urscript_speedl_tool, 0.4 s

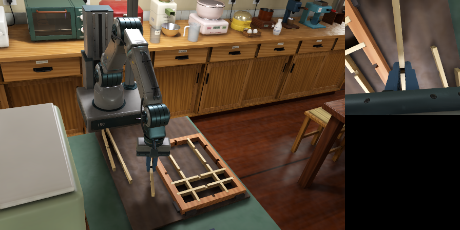R 12 754 762, 0 100 -1, -99 0 -12, 8. Base. Camera 1627, 7 56 82, 99 -12 0

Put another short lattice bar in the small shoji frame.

speedl(in_tool([-0.045, -0.150, 0.000, 0.01, 0.00, 1.13]), a=5)
rq_move(255)
set_base([0.000, 0.000, 0.000])
